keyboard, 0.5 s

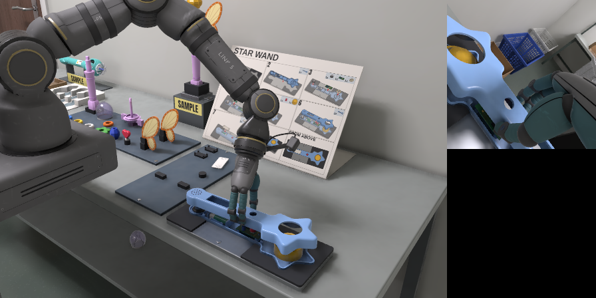R 43 475 709, 1 100 -3, -44 -2 -90, 30, tips 22 17 104, 20 62 105, 4 59 105. Base. Camera 527, 0 43 90, 100 0 0

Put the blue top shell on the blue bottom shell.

> a1 f10 s1 e1 x15
